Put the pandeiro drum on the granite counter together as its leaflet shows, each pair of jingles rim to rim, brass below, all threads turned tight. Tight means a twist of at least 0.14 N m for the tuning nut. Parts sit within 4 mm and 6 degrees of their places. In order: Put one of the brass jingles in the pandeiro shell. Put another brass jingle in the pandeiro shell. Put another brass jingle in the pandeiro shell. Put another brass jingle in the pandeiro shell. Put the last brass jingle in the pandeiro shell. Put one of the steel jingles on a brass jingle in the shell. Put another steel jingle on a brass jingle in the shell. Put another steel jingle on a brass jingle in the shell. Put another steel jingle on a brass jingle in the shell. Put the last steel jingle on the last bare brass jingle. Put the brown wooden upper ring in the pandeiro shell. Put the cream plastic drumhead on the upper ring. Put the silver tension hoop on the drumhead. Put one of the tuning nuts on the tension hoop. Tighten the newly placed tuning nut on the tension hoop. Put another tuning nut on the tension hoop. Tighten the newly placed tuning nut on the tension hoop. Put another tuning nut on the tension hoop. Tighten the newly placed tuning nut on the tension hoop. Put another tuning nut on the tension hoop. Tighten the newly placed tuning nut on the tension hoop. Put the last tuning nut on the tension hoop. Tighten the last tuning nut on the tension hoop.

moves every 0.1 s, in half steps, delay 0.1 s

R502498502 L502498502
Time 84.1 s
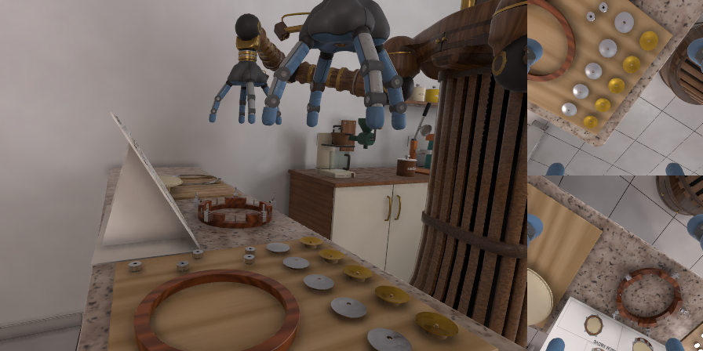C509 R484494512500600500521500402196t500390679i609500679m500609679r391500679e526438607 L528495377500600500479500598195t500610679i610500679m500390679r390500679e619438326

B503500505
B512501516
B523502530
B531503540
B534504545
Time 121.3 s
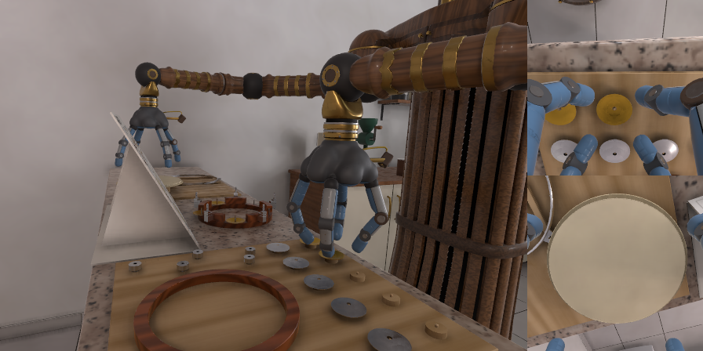C509 R402532520500600500436500424196t500390679i609500679m500609679r391500679e488460580 L533550387500600500593500463065t500542679i543500679m500457679r457500678e610475317

L502520501t500495500m500505500r504500500
L502514501t500495500i495500500m500505500r504500500
L502508501t500495500i495500500m500505500r504500500e498500499
L503504499t500495500i495500500m500505500r504500500
L503500499t500495500i495500500m500505500r504500500
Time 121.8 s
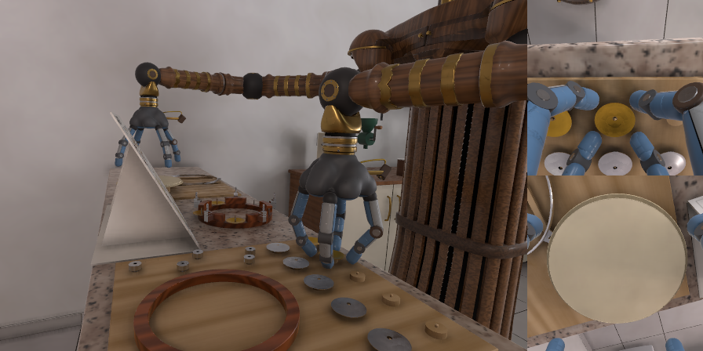C509 R402532520500600500436500424196t500390679i609500679m500609679r391500679e488460580 L533555387500600500593500463051t500535679i537500679m500464679r462500678e610478317

Lt500495500i495500500m500505500r504500500
Lt500495500i495500500m500505500r504500500
Lt500499500i495500500m500501500r504500500
L503492499i500500499r504500500
L502482501i500500499r504500500
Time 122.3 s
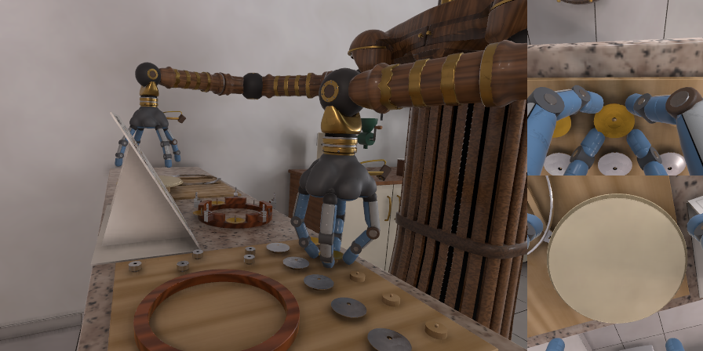C509 R402531520500600500436500423196t500390679i609500679m500609679r391500679e488460580 L533555387500600500593500463042t500530680i531500679m500469680r468500679e610477317

L498468510500508500500t500500499r501500500
L491460525500516500500t500495498i493500498m500507497r503500498
L481460548500520500500t500492497i489500496m500511495r508500496
L472466570500522500500t500490496i486500495m500514494r511500495e419480526
L466468583500524500500r511500495e406482536
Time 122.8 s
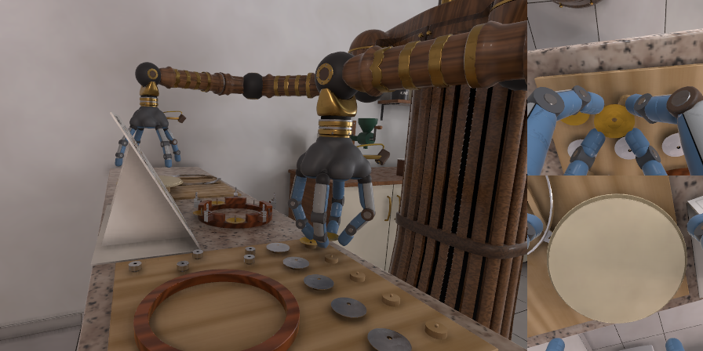C509 R402531520500600500436500424196t500390679i609500679m500609679r391500679e488460580 L530547393500600500589500454040t500529679i530500678m499469679r470500678e603473319

L464470589500524500500e403488543
L465476591502522501500i489500495m502513495r511500495e408492547
L465482591502522501500t500494498i492500497m502509497r507500497e409496554
L463486591500524500500e408496560
L462490593500524500500m501509496e414500563
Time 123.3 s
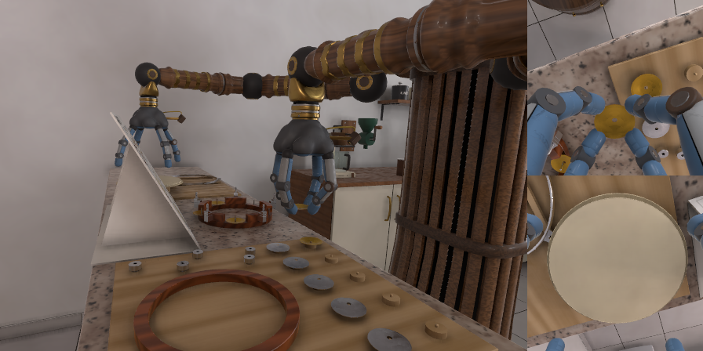C509 R401532520500600500436500424196t500390679i609500679m500609679r391500679e488459580 L520540418500600500576500435039t500529679i529500679m499470679r470500678e577469331

L462494593502522501500t500494497e421500566
L464498593502522501500e422498573
L465500591501524503500t500492496i490499495m501511495r509501496
L463500591501524503500t500493497i491499496m501510496r508501497
L462500593502522501500i490499496m501511496r509501497
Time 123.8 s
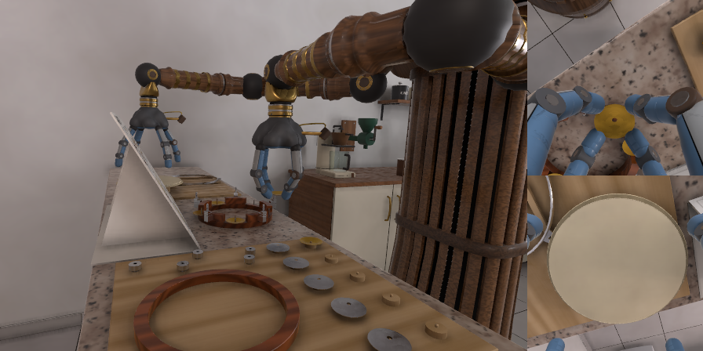C509 R402532520500600500436500424196t500390679i609500679m500609679r391500679e488460580 L508539444501600499559499419040t500529679i530500679m500470679r470500678e554468351

L464504593502522501500t500492497i489499496m501512495r510500496e442500584
L465504590501524503500t500492496i488499495m501513494r511500495
L466502583501524503500
L471504572501522503500r511501495
L477504558501522503500e473498558
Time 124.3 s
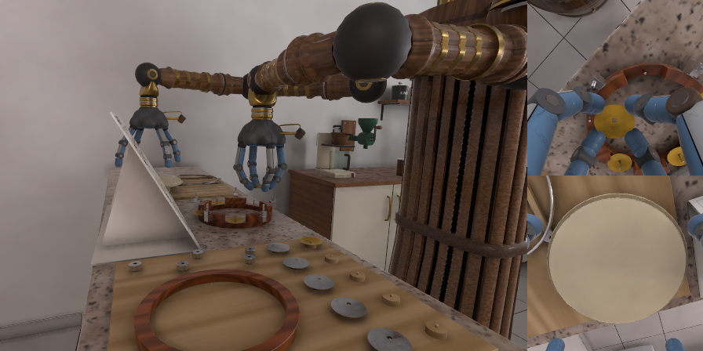C509 R402532520500600500436500424196t500390679i609500679m500609679r391500679e488459580 L497540470501600499539499408039t500529679i530500679m500470679r470500678e538468374

L485502539501520503500
L492498523503514503500
L498498510504508502500
Lt500494497i491499496m502509496r507501497
L503498499
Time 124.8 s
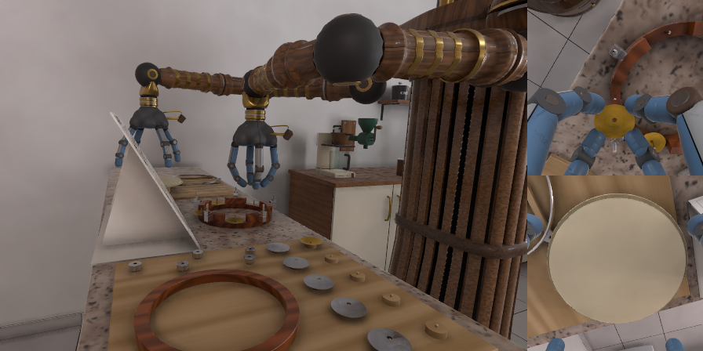C509 R402531520500600500436500424196t500390679i609500679m500609679r391500679e488460580 L493541480500600500524500403039t500529679i530500679m500470679r470500678e534468384

hold
L504500500t500493497i490499495m501511495r509501496
L506512496t500492497i488499495m501512495r510501496
L508524492m501513495
L508532492
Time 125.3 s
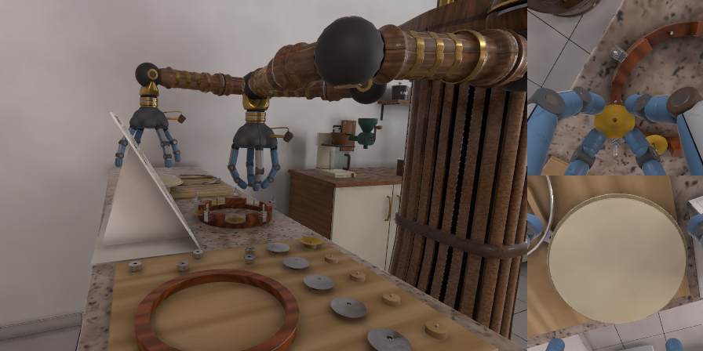C509 R402532520500600500436500424196t500390679i609500679m500609679r391500679e488460580 L493543480500600500524500403039t500529679i529500679m499470679r470500678e534469384

L504532495t500493497i490499496m502511496r509500496
L503528499t500494497i492499496m502509496r507500497
L502524501
L502518501499502502500r507501497
L503514499t500494498e498500506
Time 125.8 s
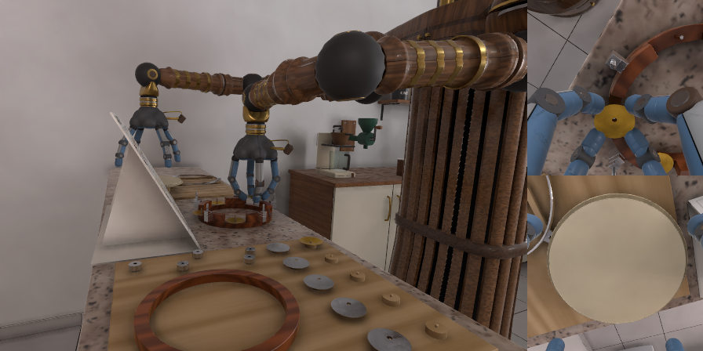C509 R402532520500600500436500424196t500390679i609500679m500609679r391500679e488460580 L494551479500600500524500403040t500529679i530500678m500470679r470500678e535474383

L505512498t500493497i490499496m502511495r508501496e498500504
L503512499t500492497i489499496m502512495r510501496e500512504
L503512499t500493497i490499496m502510495r508501496e500512504
L503512499t500494497i491499496m501509496r507501497
L503506499
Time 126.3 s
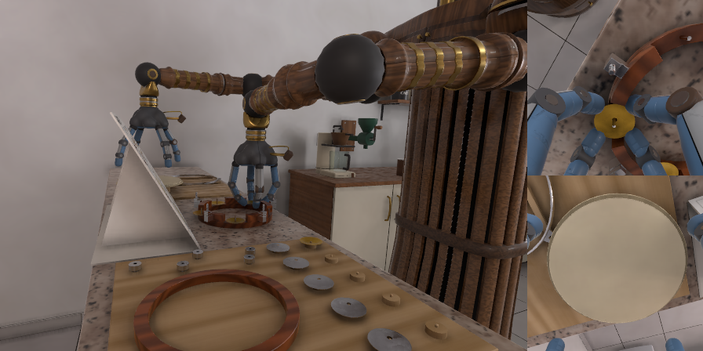C509 R402532520500600500436500424196t500390679i609500679m500609679r391500679e488460580 L494555479500600500523500403040t500529679i530500679m500470679r470500678e535476384

hold
hold
L503500499t500497498i495500498m501505498r504500498
Lt500500501i500500501m501500500r501500500
L503496499t500501500i501500500m500499500r499500500
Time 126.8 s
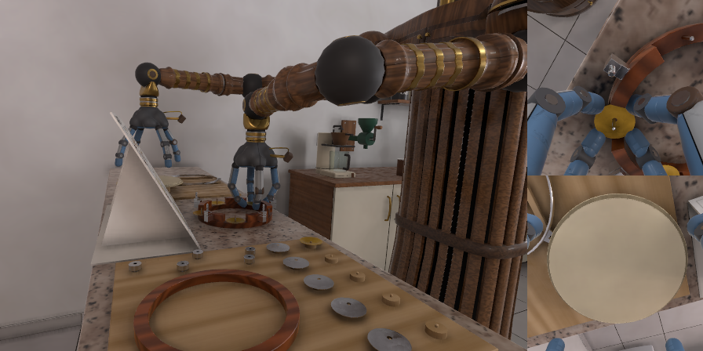C509 R402532520500600500436500424196t500390679i609500679m500609679r391500679e488460580 L494556479500600500523500403040t500529679i530500679m500470679r470500678e535476384

L503490499t500501500i502500500m500498500r498500500
L503480499t500502499i502500499m500498499r498500499
L503468499t500503500i503500500m500497500r497500500
L504452495500504500500t500509500i508500500m500492500r491500501
L508442486500508500500t500513500i513500500m500487500r486500501
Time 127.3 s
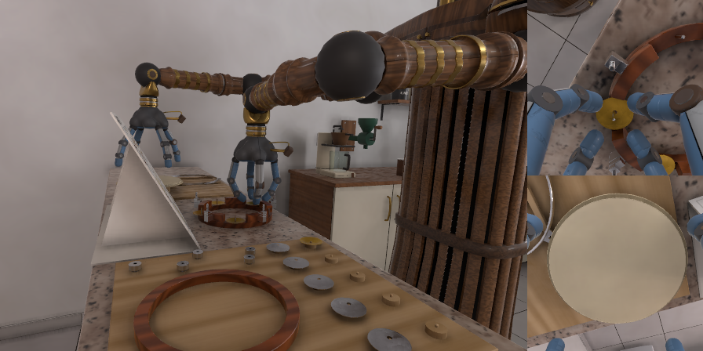C509 R402532520500600500436500424196t500390679i609500679m500609679r391500679e488460580 L494550479499600500523500403047t500533679i533500679m500466679r467500678e535474383

L522448455500510500500t500511500r489500501e516472459
L536464422500510500500t500507500e531474428
L542480403501510498500e545490411
L545490397499512497500e552500411
L544492399498512499500e557498414
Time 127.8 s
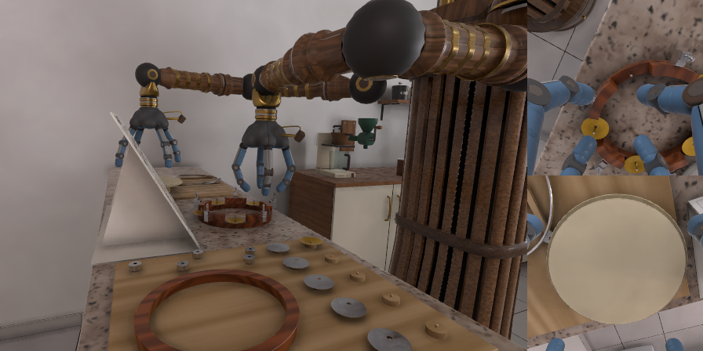C509 R402531520500600500436500423196t500390679i609500679m500609679r391500679e488460580 L501540461499600500513501401072t500546679i545500679m500454679r455500679e542468368

L546496400498510499500e563500414
L546498400499510497500e569500417
L544504399499510497500e574502421
L544510399499510497500e578504425
L543516401499510497500e580504430
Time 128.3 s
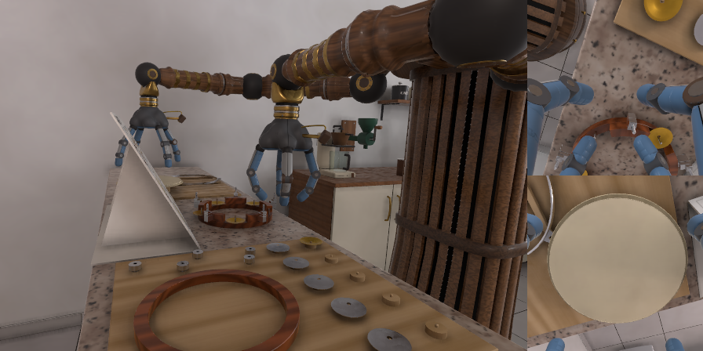C509 R402531520500600500436500424196t500390679i609500679m500609679r391500679e488460580 L513540433499600500503500400072t500546679i546500679m500454679r455500679e561467343

L541520405498510499500e583506436
L541522411498510499500e581508444
L535520424498510499500e572508455
L527516438500510500500e557508470
L521512457500510500500e538504482
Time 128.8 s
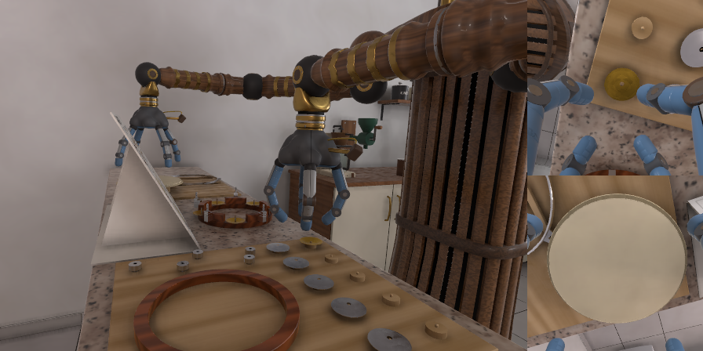C509 R402531520500600500436500423196t500390679i609500679m500609679r391500679e488460580 L523546409499600500493500400072t500546679i546500679m500454679r455500679e584469326

L514506473498508499500
L507502488
L504500495
hold
hold
L501510498t500497500i497500500m500502500r503500500
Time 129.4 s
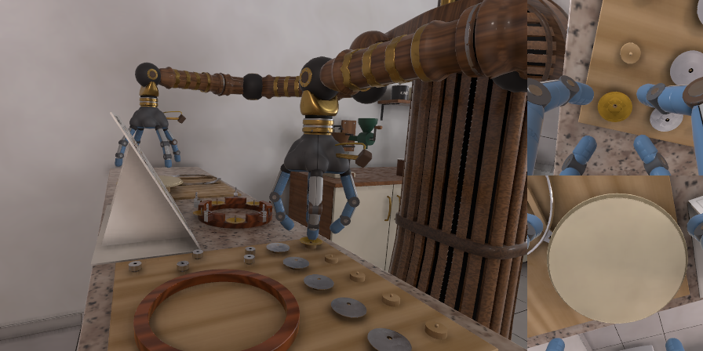C509 R402532520500600500436500424196t500390679i609500679m500609679r391500679e488460580 L526547404500600500488500401072t500546679i546500679m500454679r455500679e591469323

L501522498t500495500i495500500m500505500r505500500
L503528499t500495500r505500500
L503526499t500495500i495500500m500505500r505500500
L503518499t500495500i495500500m500505500r505500500
L503514499t500495500i495500500m500505500r505500500
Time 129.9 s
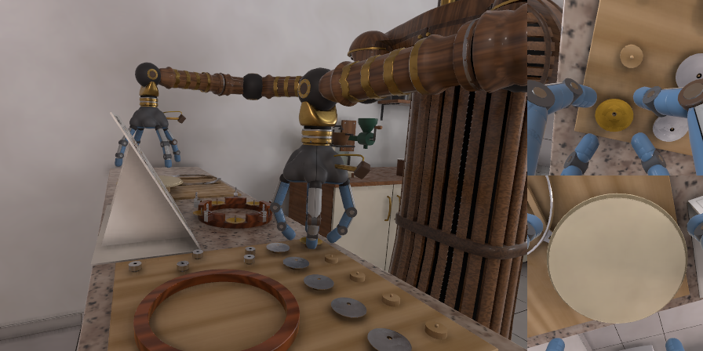C509 R402532520500600500436500423196t500390679i609500679m500609679r391500679e488460580 L525553404500600500488500401062t500540679i541500679m500459679r460500679e591473323

L503508499t500495500i495500500m500505500r506500500
L503504499t500495500i495500500m500505500r506500500
Lt500495500i495500500m500505500r506500500
Lt500495500i495500500m500505500r506500500
Lt500495500i495500500m500505500r506500500
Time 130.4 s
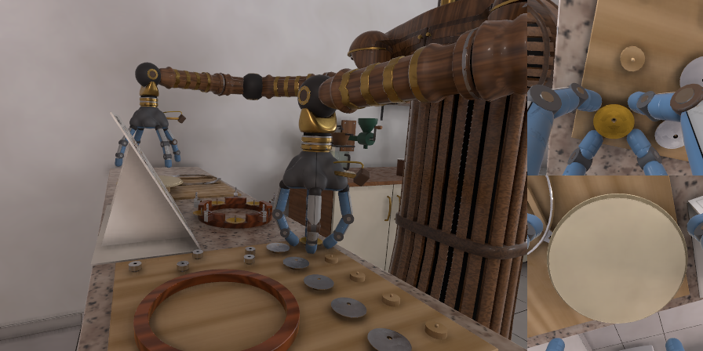C509 R402532520500600500436500424196t500390679i609500679m500609679r391500679e488460580 L525556404500600500488500401047t500533679i534500679m500466679r468500679e591474323

L503496499t500495500i495500500m500505500r506500500
L503490499500498500500t500498499i497500499m500503499r504500498
L502482501500494500500t500495497i492500496m500508496r509500495
L500468511500486500500t500492496i488500494m500512494r513500493
L494458524500480500500t500492496e474482510
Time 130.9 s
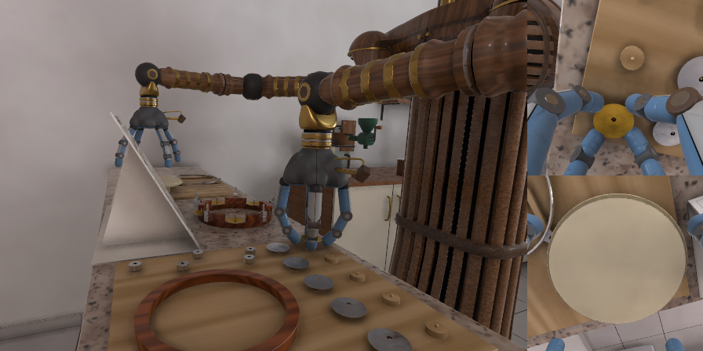C509 R402532520500600500436500424196t500390679i609500679m500609679r391500679e488460580 L525553404500600500490500400041t500530679i531500679m500469679r471500679e591473323

L482456547500476500500e448480525
L473458567500476500500e429488539
L466460579500476500500i489499495e421490546
L463464586502476501500e417488556
L465478591500476500500e416498562
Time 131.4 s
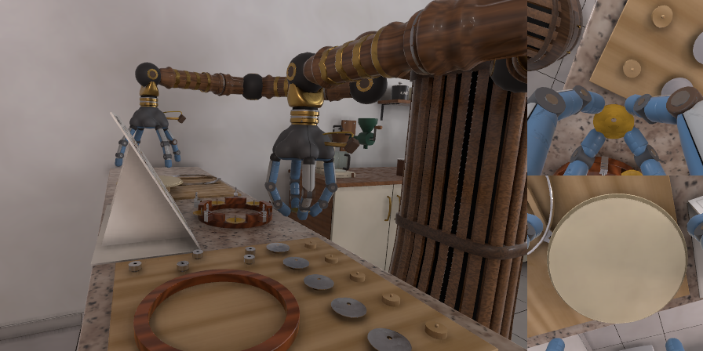C509 R402532520500600500436500424196t500390679i609500679m500609679r391500679e488460580 L519542418500600499513499401040t500529679i530501679m500469679r472500679e576468331

L464490593500474500500e418504569
L463500591502474501500e426508570
L464506587502476501500e432508571
L473506573502476501500
L479504558502476501500
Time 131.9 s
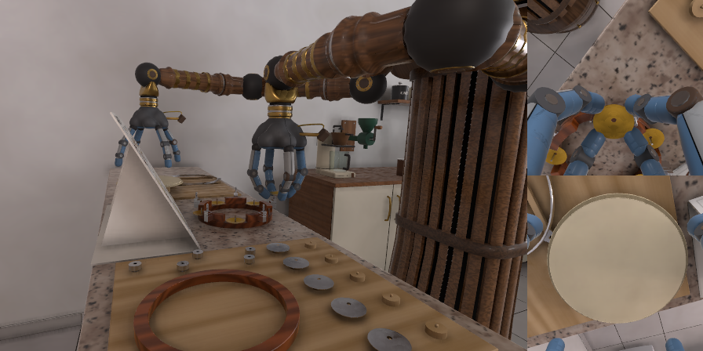C509 R402532520500600500436500424196t500390679i609500679m500609679r391500679e488460580 L508540444500600499537499407040t500529679i530501679m500469679r471500679e554468351

L485500539501480503500
L491502525501482503500
L497500512i489498495m501511495r512501495
hold
hold
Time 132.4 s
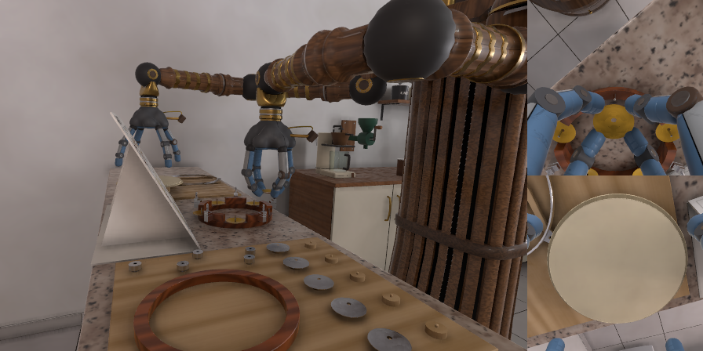C509 R402532520500600500436500424196t500390679i609500679m500609679r391500679e488460580 L504541454500600500553500415040t500529679i530501679m500469679r471500679e547470360

hold
L508512497500498500500
L511526494
L509532495
L503534497
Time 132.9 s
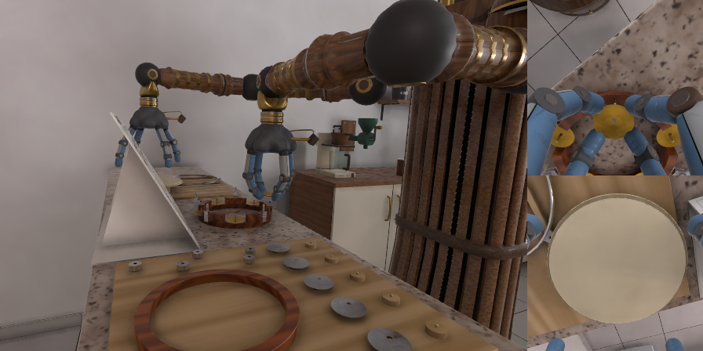C509 R402532520500600500436500424196t500390679i609500679m500609679r391500679e488461580 L505544454500600500553500415040t500529678i530500679m500469679r471500679e548472359

L503530499
L503522499
L503518499
L503514499
L504512500e499504502
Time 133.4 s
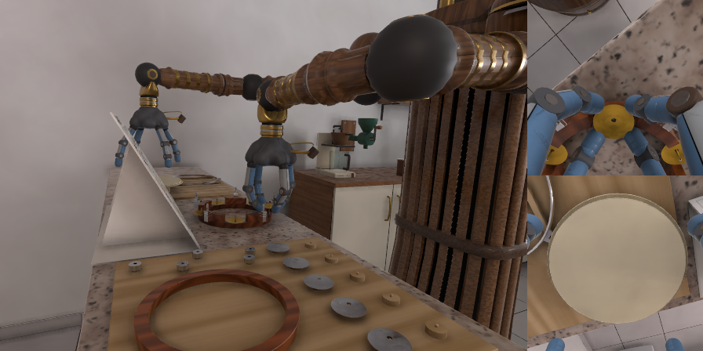C509 R402532520500600500436500424196t500390679i609500679m500609679r391500679e488461580 L505552453500600500553500415040t500529678i530500679m500469679r471500679e548477359

L504512500e499502502
L503512499
L503512499
L503508499
hold
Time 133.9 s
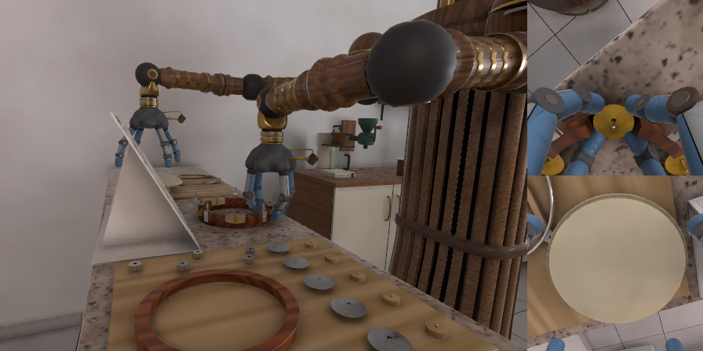C509 R402532520500600500436500424196t500390679i609500679m500609679r391500679e488460580 L505555454500600500553500415040t500529678i530500679m500469679r471500679e549478359

Lr512502495
hold
Lt500495498i491499496m501509496r509501496
L503500499t500498499i497500499m500503499r503500499
Lt500501500i501500500m500499500r499500500
L503496499t500501500i501500500m500499500r499500500
L503490499t500502500i502500500m500498500r498500500
L503482499t500502500i502500500m500498500r498500500
